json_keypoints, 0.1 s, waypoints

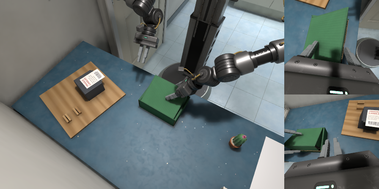R 564 -73 189, 74 18 -64, 23 -97 0, 14. L 588 131 111, 20 -56 -80, -97 -3 -23, 87. Base. Camera 1019 296 857, -39 -32 -86, -58 81 -4
{"right": {"points": [474.6, -94.4, 266.3, 560.0, -56.6, 189.2, 567.8, -89.2, 189.1]}, "left": {"points": [563.2, 198.3, 207.2, 535.7, 128.9, 99.1, 639.6, 132.2, 123.4]}, "base": [0.0, 0.0, 0.000]}

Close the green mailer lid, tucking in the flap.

{"right": {"points": [474.2, -92.9, 265.2, 560.6, -55.7, 188.9, 568.1, -88.4, 188.8]}, "left": {"points": [577.5, 198.7, 198.5, 531.7, 128.7, 97.3, 638.0, 132.0, 102.9]}}
